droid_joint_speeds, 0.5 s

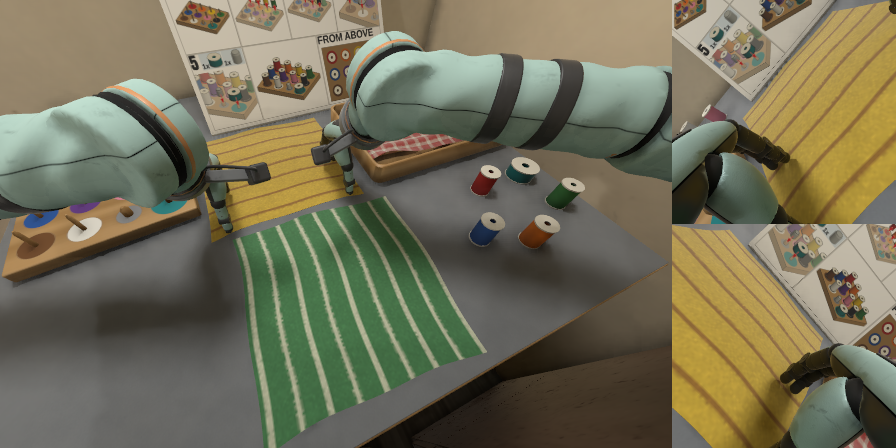R joints 118 49 -77 98 91 -80 80, 637 -4 21, 1 -1 -100, 92 40 0, 71, tips 12 -3 105, 18 81 105, 3 81 105. L joints 101 68 -59 126 107 -130 143, 563 170 21, 1 1 -100, -94 -35 -1, 70, tips 12 3 105, 17 -78 107, 3 -82 106. Torso joints 53. Base. Head 0 28. Camera 304 1 315, 60 0 -80, 0 -100 0

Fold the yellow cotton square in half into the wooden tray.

[0.00, -0.02, 0.00, -0.03, 0.00, 0.00, -0.02, 0.12, 0.000, 0.000, 0.000, 0.000, 0.000, 0.000, 0.000, 0.000, 0.000, -0.01, 0.00, 0.01, -0.02, -0.02, 0.01, -0.03, 0.13, 0.000, 0.000, 0.000, 0.000, 0.000, 0.000, 0.000, 0.000, 0.000, 0.000, 0.000, 0.000, 0.000, 0.00, 0.00]
